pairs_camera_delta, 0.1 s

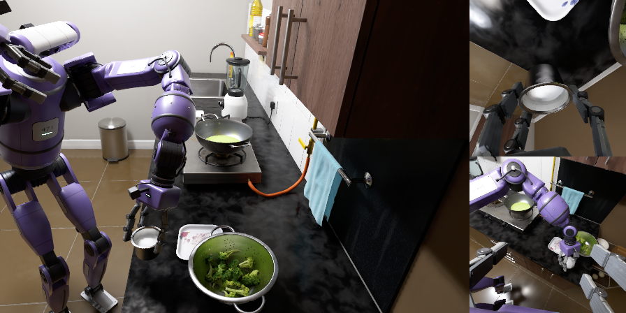R -426 -179 738, 63 40 67, 44 52 -73, 128. L -246 232 889, -28 95 13, 84 31 -44, 78. Camera 777, 7 -88 -48

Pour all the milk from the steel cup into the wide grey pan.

R: position x=+0 y=+0 z=+0 | L: position x=+0 y=-1 z=+0 rotation rx=-0.1 ry=+0.0 rz=+0.0 grip=-9
